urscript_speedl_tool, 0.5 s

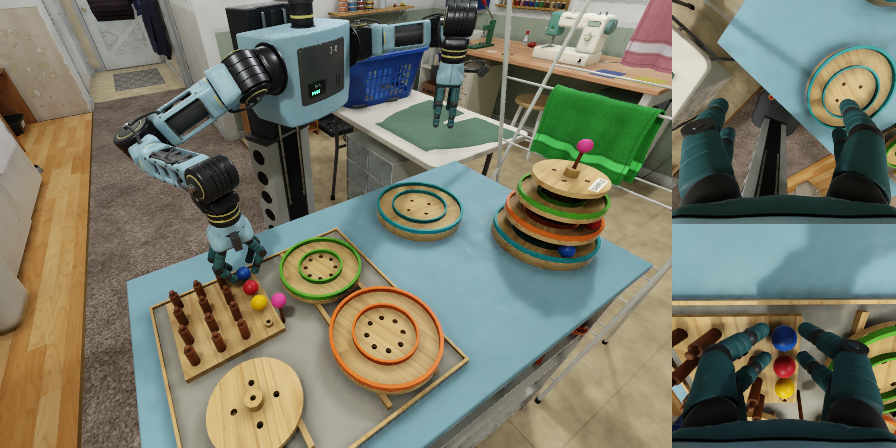R -219 498 471, 0 100 0, 85 0 53, 29, tips 19 -23 131, 19 23 131, -19 23 131, -19 -23 131. L 287 332 881, 0 100 0, -23 0 -97, 112, tips 19 66 131, 19 -66 131, -19 -66 131, -19 66 131. Base. Camera 555, -2 63 77, 100 3 0

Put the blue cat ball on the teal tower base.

speedl(in_tool([-0.001, 0.000, 0.021, 0.00, 0.00, 0.00]), a=5) # right
rq_move(188) # right
set_thumb([0.000, 0.000, 0.000]) # right
set_index([0.000, 0.000, 0.000]) # right
set_middle([0.000, 0.000, 0.000]) # right
set_ring([0.000, 0.000, 0.000]) # right
speedl(in_tool([0.000, 0.000, 0.000, 0.00, 0.00, 0.00]), a=5) # left
rq_move(0) # left
set_thumb([0.000, 0.000, 0.000]) # left
set_index([0.000, 0.000, 0.000]) # left
set_middle([0.000, 0.000, 0.000]) # left
set_ring([0.000, 0.000, 0.000]) # left
set_base([0.000, 0.000, 0.000])
